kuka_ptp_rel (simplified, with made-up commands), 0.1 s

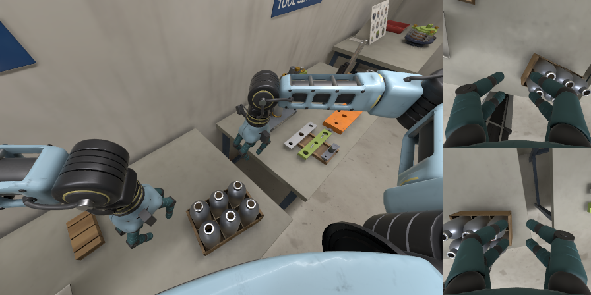R joints 103 58 -105 121 -87 83 -41, 410 -203 244, 1 0 -100, 22 -98 0, 28, tips 19 -22 131, 19 22 131, -19 23 131, -19 -22 131. L joints 112 43 -104 143 -79 78 44, 268 101 269, 0 0 -100, 59 -80 0, 40, tips 19 28 131, 19 -28 131, -19 -29 131, -19 28 131. Torso joints 762. Base. Camera 125 -22 675, 59 -17 -79, -28 -96 0

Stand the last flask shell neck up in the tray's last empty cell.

END
